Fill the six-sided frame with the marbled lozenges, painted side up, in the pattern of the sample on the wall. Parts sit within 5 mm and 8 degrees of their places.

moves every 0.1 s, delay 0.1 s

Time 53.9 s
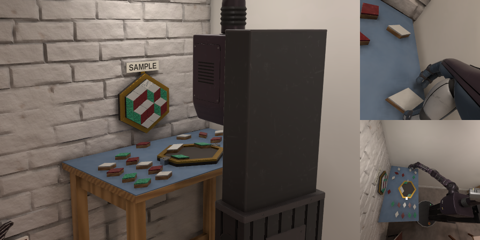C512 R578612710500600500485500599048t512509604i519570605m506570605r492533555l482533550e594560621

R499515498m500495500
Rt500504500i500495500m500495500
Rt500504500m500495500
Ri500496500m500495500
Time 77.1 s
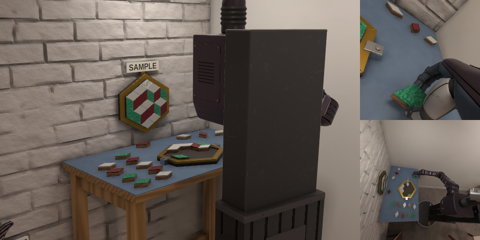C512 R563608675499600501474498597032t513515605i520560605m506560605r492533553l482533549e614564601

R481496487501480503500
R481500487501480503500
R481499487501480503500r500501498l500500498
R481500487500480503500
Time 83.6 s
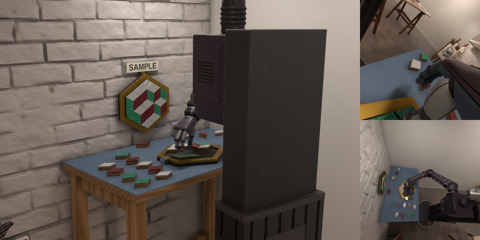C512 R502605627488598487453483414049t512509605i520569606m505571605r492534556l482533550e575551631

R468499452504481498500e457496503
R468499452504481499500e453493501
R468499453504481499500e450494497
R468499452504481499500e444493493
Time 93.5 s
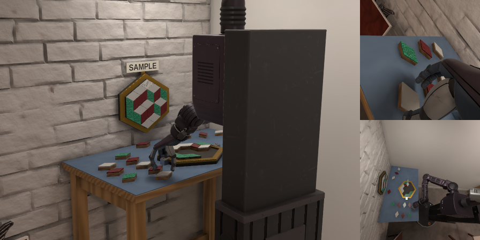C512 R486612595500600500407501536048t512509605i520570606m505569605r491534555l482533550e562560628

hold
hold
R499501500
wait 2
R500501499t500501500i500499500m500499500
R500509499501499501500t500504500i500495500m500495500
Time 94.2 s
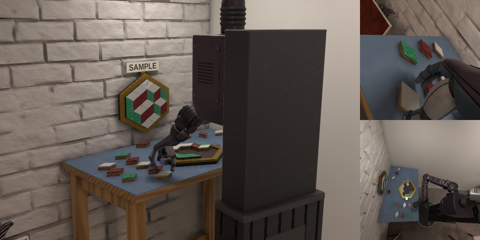C512 R486612596501600500406501535048t512509605i520570606m505569605r491534555l482533550e562560628

R499517500
R499513500t500505500i500495500m500495500
R500505499t500504500i500495500m500495500
Rt500504500i500494500m500495500
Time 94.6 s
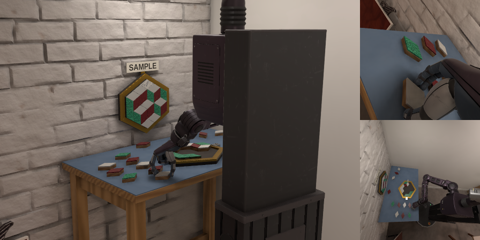C512 R486617596500600500406500534040t512512605i520565606m505565605r491534555l482533550e563562627

Rt500504500i500494500m500495500
R499500499t500501500i500494500m500495500
R499498499t500503499i500498499m500499499
R499489499t501508499i499497499m500498499r500500499l501500498
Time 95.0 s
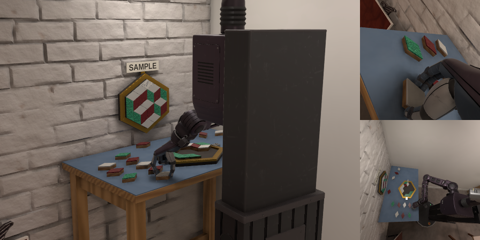C512 R486617596500600500406500534033t512514605i520560606m505560606r491534555l482533550e563562627

R500479501500499499500i499498499r500500497
R507472509499499498500e506476513
R516471519499499497500i500496499m500497499l500500498
R526481531499499497500r500500498l500500498
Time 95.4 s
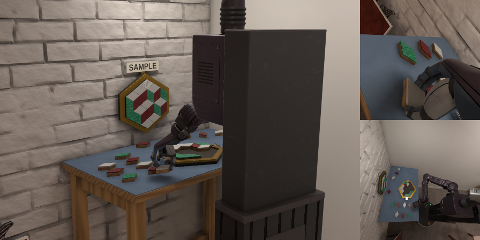C512 R487610597501600500406501534032t513515605i520560605m505560605r491534553l482533548e563557629

R532493539499499497500
R535499542499499497500
R535500542499499497500r500501499l500501499
R535500542499499497500e541472496
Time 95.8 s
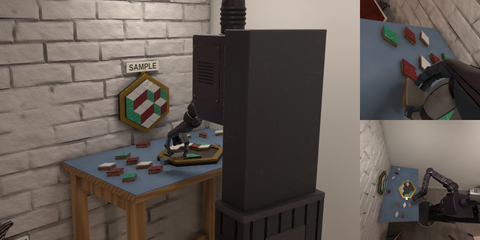C512 R499605612505600498405505532032t513515605i520560605m505560605r492534551l482533546e580546632

R535500544499499497500
R535499544499499497500
R534500542499499497500
R529504534500499497500
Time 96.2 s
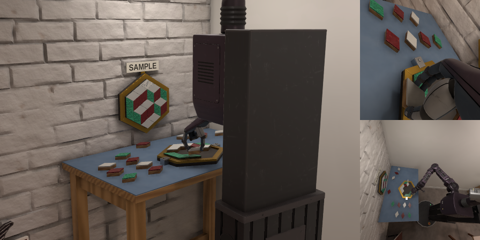C512 R514605630509600497405510531032t513515605i520560605m505560605r492534550l482534546e595536630

R521507525500499497500
R511505514
R503502505
R500500500500500499500
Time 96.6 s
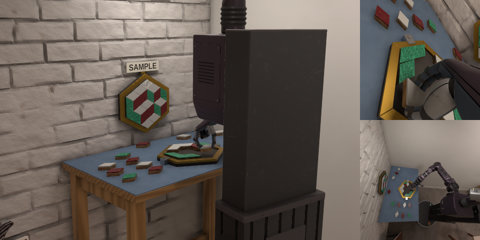C512 R524607642512599496405513529032t513515605i520560605m505560605r492534550l482534546e601533628

hold
hold
R499511498501499499500
R499521498501498498500
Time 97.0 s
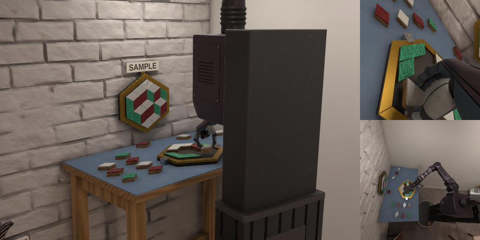C512 R524607642513599496405514529032t513515605i520560605m505560605r492534550l482534546e600533628

R499519498
R499510498
R499503498
hold
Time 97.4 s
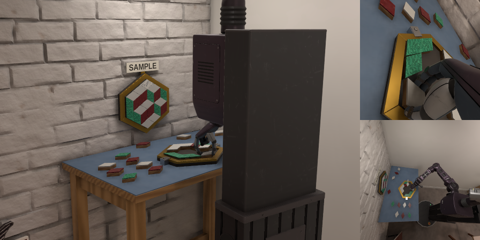C512 R524614642515599497405515528032t513515605i520560605m505560605r492534550l482534546e598536629

hold
Rt500505499i499498500m500498500r500501499
Rt500502500i500499500m500499500r500500499
Rt500499500i500501500m500501500r500499500
Rt500497500i500503500m500503500r500500501
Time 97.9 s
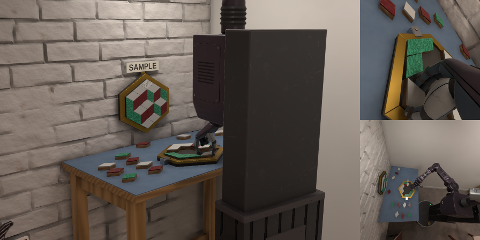C512 R524614642515599497405515528033t512514605i520560605m505560605r492535550l482534546e598536629

Rt500495500i500505500m500506500
Rt500493500i500509500m500509500r500500502l500500501
Rt500497500i500507500r500499503l500499503
Rl500499503
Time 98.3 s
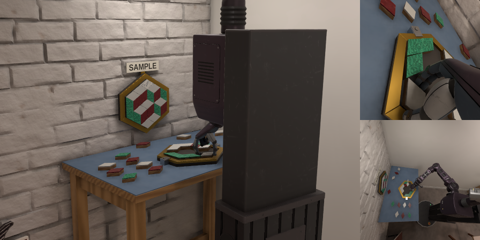C512 R524614642515599497405515528046t512508605i520567605m505567605r492534552l482534546e598536629

R500500499r500499502l501499502
R504500498r500500502l501500501
R508500496l501500501
R507499496l500500501
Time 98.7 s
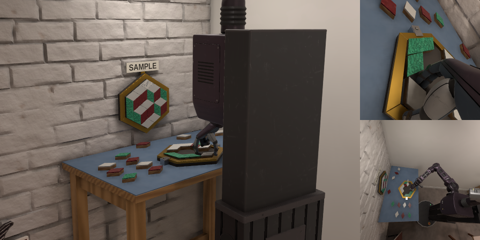C512 R525614641515599497405515528048t512509605i520569605m505570605r492533554l482533549e599536628

R504499497l500500501
R498499499
R495496500
R495483500
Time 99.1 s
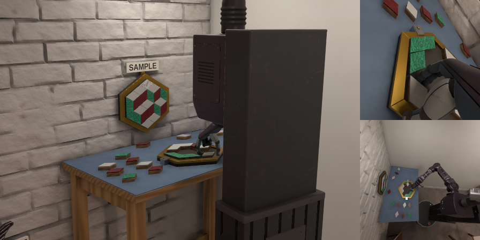C512 R526614641515599497405515528048t512509605i520569605m505570605r492534555l482533550e600536627

R496473499500501501500
R487477495501501503500
R475489491501502503500e487500507
R460497487501502503500e472506513
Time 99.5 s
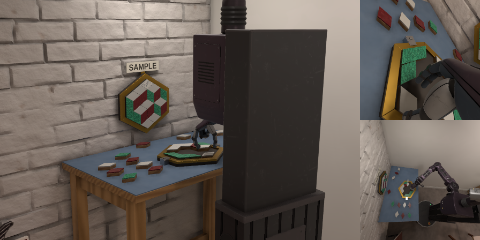C512 R522605640512599498405512529048t512509605i520569605m505570605r492534555l482533550e601533628

R450499484501502503500
R446500482501502503500
R446500482501502503500
R446500482501502503500
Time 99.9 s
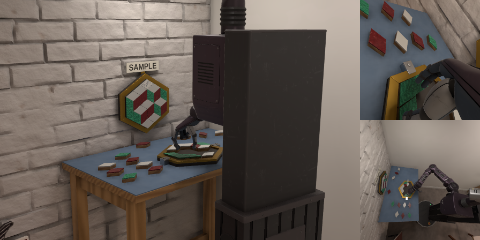C512 R502605634508600498406508532048t512509605i520569605m505570605r492534555l482533550e586537633

R445499481501502503500
R445499481501501504500e450512501
R447501482501501504500e452512497
R456513485501502503500e460516493
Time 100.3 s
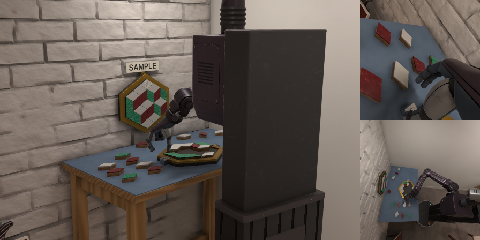C512 R479605626504600499406504534048t512509605i520569605m505570605r492534555l482533550e566544635

R467524488501502503500e469521490
R483519493
R495507497
hold
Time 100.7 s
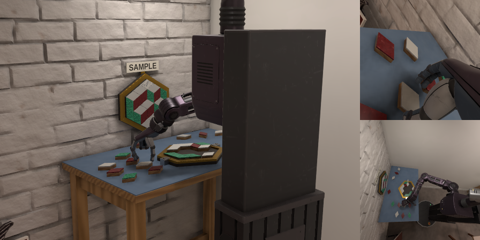C512 R467612623501600500407501536048t512509605i520569605m505570605r492534555l482533550e552550632

R500500499
hold
R499505499t500504500i500495500m500495500
R500514499501500501500
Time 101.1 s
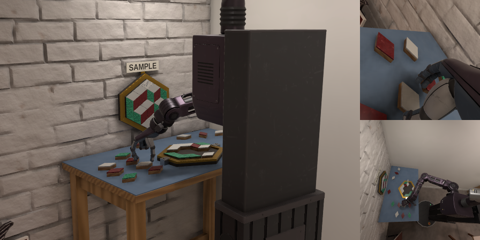C512 R467612623500600500407500536048t512509605i520569605m505570605r492534555l482533550e552550632

R501516499t500504500i500495500m500495500
Rt500504500i500495500m500495500
Rt500504500i500495500m500495500
Rt500504500i500495500m500495500
